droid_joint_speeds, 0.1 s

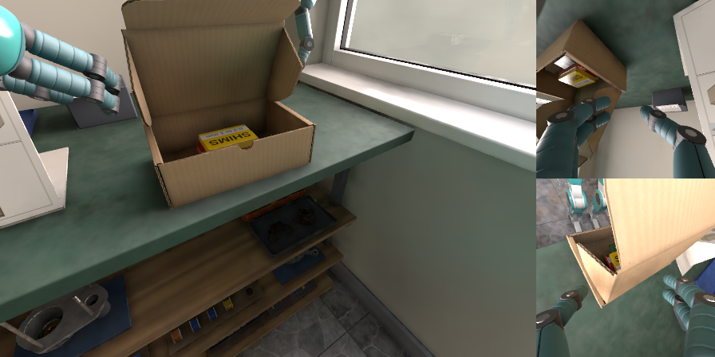R joints 80 53 -55 56 113 -91 -55, 569 -225 953, -15 53 -84, 32 83 46, 103, tips 0 -60 145, 12 59 146, -12 60 147. L joints 124 45 -129 120 13 -38 34, 520 27 943, 64 -41 -65, 53 85 0, 40, tips 0 29 146, 12 -28 147, -12 -28 147. Torso joints 470. Base. Head -27 38. Camera 184 -39 1033, 70 -36 -62, -45 -89 0

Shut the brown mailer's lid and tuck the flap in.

[-0.21, 0.18, 0.13, 0.36, 0.11, 0.24, 0.31, 0.19, 0.000, 0.021, 0.000, 0.000, -0.023, 0.002, 0.000, -0.010, 0.006, -0.01, -0.05, 0.02, -0.12, -0.03, 0.16, -0.05, 0.69, 0.000, 0.000, 0.000, 0.000, 0.000, 0.000, 0.000, 0.000, 0.000, 0.000, 0.000, 0.000, 0.00, 0.00, 0.00]
